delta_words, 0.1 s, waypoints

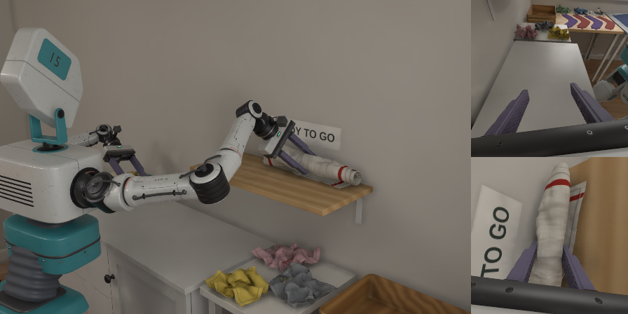R 221 460 1467, 71 66 23, -50 71 -50, 48. L -394 623 1803, 57 56 -60, -63 -17 -76, 85. Base. Camera 839, 0 29 96, 100 1 0

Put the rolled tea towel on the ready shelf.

R right 2 up 4 away 3 tipaway 0 open 11 L up 1 B500500500
